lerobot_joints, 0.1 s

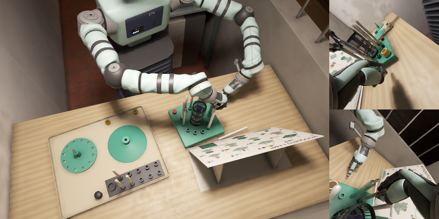R joints 102 28 -71 63 113 -67 13, 617 69 180, 0 -1 -100, 49 87 -1, 2, tips 13 30 104, 19 44 105, 6 47 105. L joints 61 61 -48 88 124 -76 -28, 546 208 48, 0 0 -100, -18 98 0, 0, tips 28 -65 79, 24 -93 102, 5 -34 54. Torso joints 190. Base. Camera 905 -325 1000, -41 22 -89, 49 87 -1
{"right_j1.pos": 102.0, "right_j2.pos": 28.2, "right_j3.pos": -70.9, "right_j4.pos": 62.7, "right_j5.pos": 113.5, "right_j6.pos": -67.3, "right_j7.pos": 12.8, "right_grip.pos": 3, "right_thumb_x.pos": 13.1, "right_thumb_y.pos": 30.5, "right_thumb_z.pos": 104.0, "right_index_x.pos": 19.4, "right_index_y.pos": 44.3, "right_index_z.pos": 104.8, "right_middle_x.pos": 5.5, "right_middle_y.pos": 46.5, "right_middle_z.pos": 105.0, "left_j1.pos": 61.2, "left_j2.pos": 60.9, "left_j3.pos": -47.8, "left_j4.pos": 88.1, "left_j5.pos": 124.4, "left_j6.pos": -76.1, "left_j7.pos": -28.3, "left_grip.pos": 0, "left_thumb_x.pos": 27.7, "left_thumb_y.pos": -65.5, "left_thumb_z.pos": 79.5, "left_index_x.pos": 24.4, "left_index_y.pos": -92.6, "left_index_z.pos": 102.3, "left_middle_x.pos": 4.5, "left_middle_y.pos": -33.7, "left_middle_z.pos": 53.5, "t1.pos": 190.2, "forward.pos": 0.0, "left.pos": 0.0, "turn_left.pos": 0.0}

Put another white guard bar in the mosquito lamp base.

{"right_j1.pos": 101.7, "right_j2.pos": 28.0, "right_j3.pos": -71.0, "right_j4.pos": 62.6, "right_j5.pos": 113.2, "right_j6.pos": -67.0, "right_j7.pos": 12.7, "right_grip.pos": 0, "right_thumb_x.pos": 13.1, "right_thumb_y.pos": 36.7, "right_thumb_z.pos": 102.3, "right_index_x.pos": 18.8, "right_index_y.pos": 42.1, "right_index_z.pos": 103.9, "right_middle_x.pos": 5.3, "right_middle_y.pos": 43.1, "right_middle_z.pos": 103.9, "left_j1.pos": 61.2, "left_j2.pos": 60.9, "left_j3.pos": -47.8, "left_j4.pos": 88.1, "left_j5.pos": 124.4, "left_j6.pos": -76.1, "left_j7.pos": -28.3, "left_grip.pos": 0, "left_thumb_x.pos": 27.7, "left_thumb_y.pos": -65.4, "left_thumb_z.pos": 79.5, "left_index_x.pos": 24.4, "left_index_y.pos": -91.7, "left_index_z.pos": 102.2, "left_middle_x.pos": 4.4, "left_middle_y.pos": -34.2, "left_middle_z.pos": 53.9, "t1.pos": 190.2, "forward.pos": -0.1, "left.pos": 0.0, "turn_left.pos": 0.0}
